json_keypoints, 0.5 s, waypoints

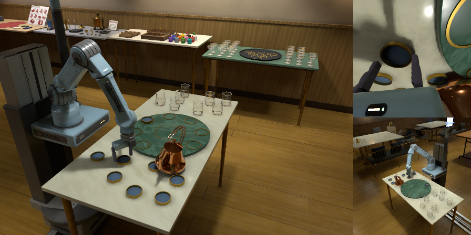R 497 -78 32, 0 0 -100, 50 86 0, 72. Base. Camera 1137 -1025 827, -34 81 -47, 92 39 0
{"arm": {"points": [496.0, -78.4, 151.8, 473.5, -118.0, 31.7, 519.7, -38.5, 32.0]}, "base": [0.0, 0.0, 0.000]}

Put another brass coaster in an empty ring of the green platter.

{"arm": {"points": [496.3, -78.9, 136.6, 473.9, -118.6, 16.4, 520.2, -39.0, 16.8]}, "base": [0.0, -0.2, 0.000]}
